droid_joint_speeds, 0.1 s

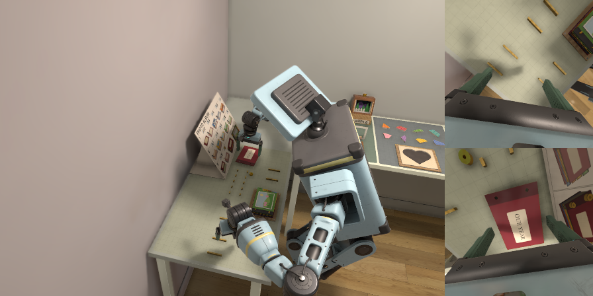R joints 116 78 -103 127 -100 78 -26, 379 -364 46, 0 0 -100, 97 -26 0, 110. L joints 93 74 -68 131 -92 73 -12, 407 259 113, 14 -32 -94, -92 -38 -1, 106. Torso joints 400. Base. Camera 332 1130 1222, 10 -78 -61, -99 -13 0

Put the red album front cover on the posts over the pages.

[-0.16, -0.04, -0.06, -0.06, -0.14, -0.20, 0.01, 0.00, 0.00, 0.00, 0.00, 0.01, 0.00, 0.00, 0.01, 0.03, 0.000, 0.000, 0.000, 0.00]
